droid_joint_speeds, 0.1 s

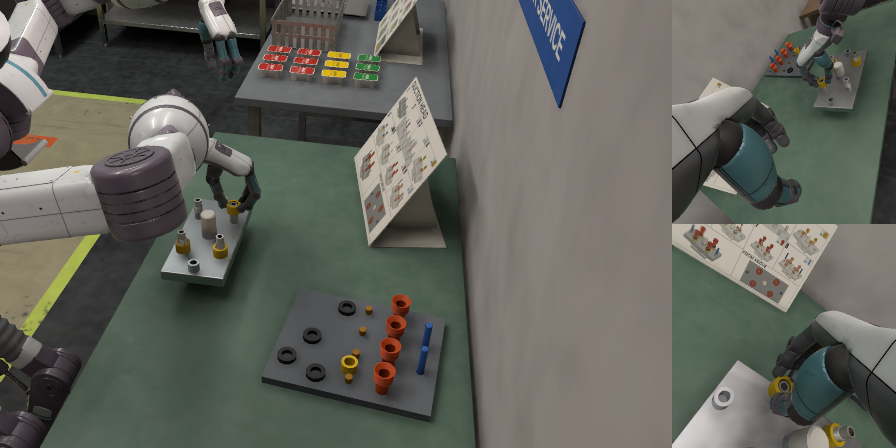R joints 136 3 -99 113 64 -87 109, 563 253 126, 1 0 -100, 100 9 1, 21, tips 22 36 153, 34 76 155, 9 79 154. L joints 104 109 -53 110 126 -78 -39, 452 579 303, 0 0 -100, -71 71 0, 50, tips 21 -23 153, 30 -93 155, 6 -94 154. Torso joints 376. Base. Camera 888 -952 981, -6 81 -59, 99 12 6

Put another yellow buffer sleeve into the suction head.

[-0.02, 0.00, -0.02, 0.00, -0.03, 0.01, 0.01, 0.95, 0.000, 0.000, 0.000, 0.000, 0.000, 0.000, 0.000, 0.000, 0.000, 0.00, 0.00, 0.00, 0.00, 0.00, 0.00, 0.00, 0.59, 0.000, 0.000, 0.000, 0.000, 0.000, 0.000, 0.000, 0.000, 0.000, 0.000, 0.000, 0.000, 0.00]
